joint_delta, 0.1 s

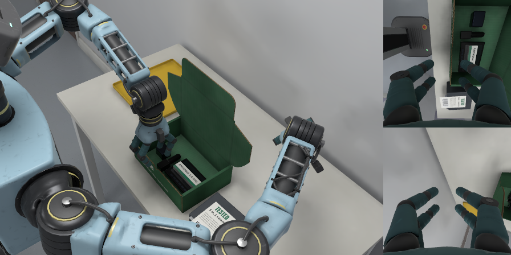R joints 82 52 -81 80 92 -49 -145, 666 -233 260, 55 40 -74, -84 29 -47, 29, tips 19 -23 131, 19 23 131, -19 23 131, -19 -23 131. L joints 107 17 -113 109 -80 68 87, 379 7 175, 0 0 -100, 100 0 0, 45, tips 19 31 131, 19 -31 131, -19 -31 131, -19 31 131. Torso joints 731. Base. Camera 23 -629 1020, 42 56 -72, 80 -60 1

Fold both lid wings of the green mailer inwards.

R466462572411655305390499t500500500i500500500m500500500r500500500 L499500500500499499500501t500500500i500500500m500499500r500500500
